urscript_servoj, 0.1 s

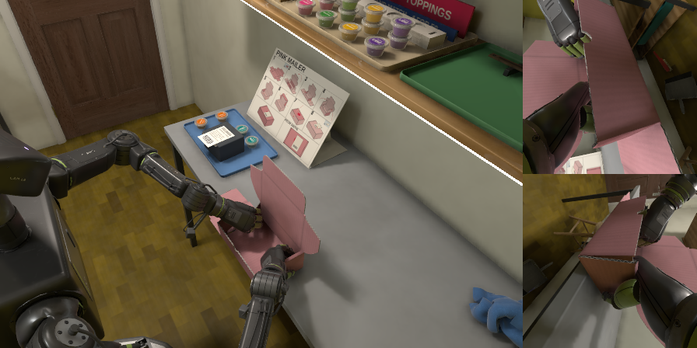R joints 48 42 -56 100 59 -42 -58, 572 -122 823, 71 -3 -70, 2 100 -3, 8, tips 14 34 125, 20 56 124, 4 58 125, -12 56 122, -27 60 109. L joints 71 35 -90 103 25 -49 8, 566 70 821, 63 26 -73, -38 92 0, 0, tips 13 -36 124, 21 -49 125, 4 -50 124, -13 -48 122, -28 -50 109. Torso joints 347. Base. Camera 188 -631 1775, 37 63 -68, 87 -50 0
servoj([0.8345, 0.7380, -0.9815, 1.7367, 1.0356, -0.7348, -1.0202]) # right
rq_move(234) # right
set_thumb([0.014, 0.034, 0.125]) # right
set_index([0.020, 0.056, 0.124]) # right
set_middle([0.004, 0.058, 0.125]) # right
set_ring([-0.012, 0.056, 0.122]) # right
set_little([-0.027, 0.060, 0.109]) # right
servoj([1.2354, 0.6076, -1.5687, 1.7999, 0.4320, -0.8633, 0.1336]) # left
rq_move(255) # left
set_thumb([0.013, -0.036, 0.124]) # left
set_index([0.021, -0.049, 0.125]) # left
set_middle([0.004, -0.050, 0.124]) # left
set_ring([-0.013, -0.048, 0.122]) # left
set_little([-0.028, -0.050, 0.109]) # left
set_torso([0.347])
set_base([0.000, 0.000, 0.0000])

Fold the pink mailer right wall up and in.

servoj([0.7998, 0.7344, -1.0108, 1.7487, 0.9331, -0.7075, -1.0467]) # right
rq_move(255) # right
set_thumb([0.016, 0.046, 0.121]) # right
set_index([0.021, 0.056, 0.124]) # right
set_ring([-0.013, 0.055, 0.121]) # right
servoj([1.2279, 0.6052, -1.5777, 1.7798, 0.4380, -0.8504, 0.1278]) # left
set_thumb([0.016, -0.049, 0.120]) # left
set_index([0.020, -0.045, 0.123]) # left
set_middle([0.004, -0.048, 0.124]) # left
set_torso([0.346])
set_base([0.000, 0.000, 0.0003])
